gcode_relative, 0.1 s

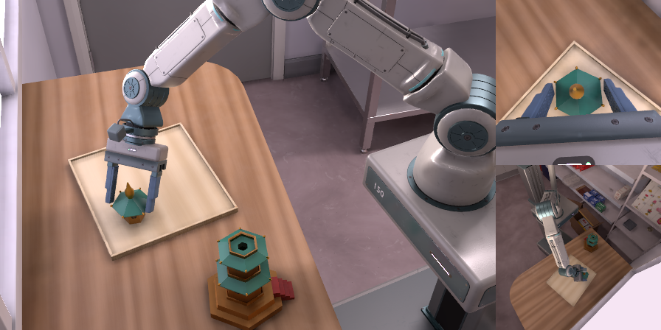R 627 -252 878, 39 44 -81, 74 -67 -1, 75. Camera 758 605 1805, -29 -65 -70, -91 42 -1

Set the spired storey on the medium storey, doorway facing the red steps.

G91 G1 X0.4 Y0.7 Z-4.7
